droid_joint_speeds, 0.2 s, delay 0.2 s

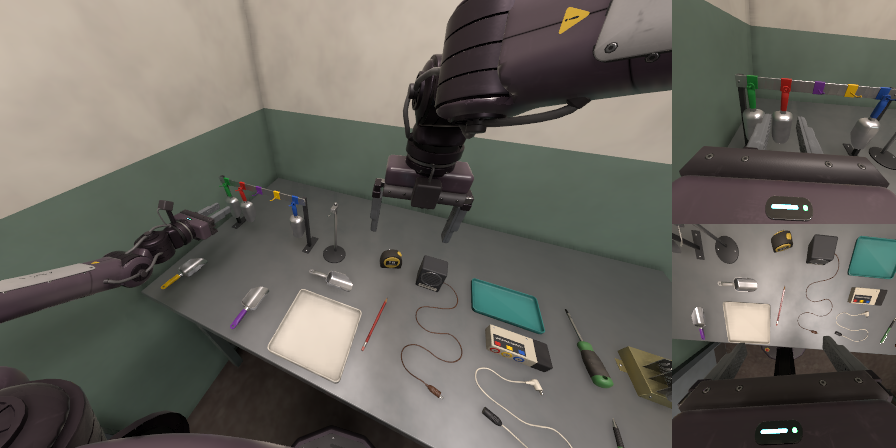R joints 163 4 -139 102 -34 64 -172, 441 -36 372, 0 0 -100, 0 -100 0, 110. L joints 69 89 -106 89 30 9 88, 599 510 194, 98 -17 -13, -17 -99 0, 36. Torso joints 719. Base. Camera 135 23 637, 72 17 -67, 23 -97 0

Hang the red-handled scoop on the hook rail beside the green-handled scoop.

[0.00, 0.00, 0.00, 0.00, 0.00, 0.00, 0.00, 0.00, -0.02, 0.07, 0.00, 0.06, 0.02, 0.02, -0.01, 0.67, 0.000, 0.000, 0.000, 0.00]
